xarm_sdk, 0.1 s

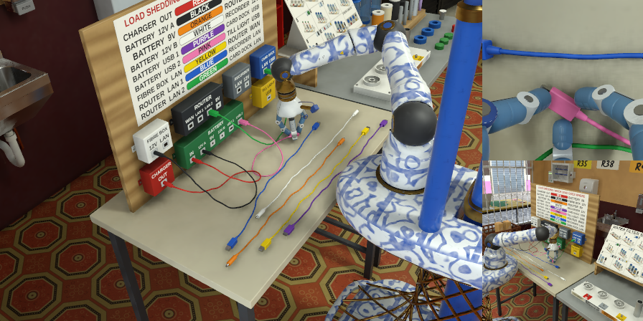R 493 -117 17, -5 -14 -99, 37 92 -15, 24, tips 0 -20 146, 18 10 146, -18 10 146. Base. Camera -273 1089 975, 52 -61 -60, -80 -60 -8
arm.set_servo_cartesian([493.1, -116.9, 17.4, -171.4, 0.2, 158.3])
arm.set_gripper_position(145)
arm.move_thumb(0.0, -19.7, 145.7)
arm.move_index(17.7, 9.9, 146.5)
arm.move_middle(-17.7, 10.1, 146.4)
base.move(0.0, 0.0, 0.0)

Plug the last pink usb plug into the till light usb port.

arm.set_servo_cartesian([492.5, -118.8, 15.2, -171.5, 0.1, 158.3])
arm.set_gripper_position(152)
arm.move_thumb(0.0, -21.0, 146.8)
arm.move_index(18.2, 10.4, 146.4)
arm.move_middle(-18.0, 10.3, 146.6)
base.move(0.2, 0.0, 0.0)
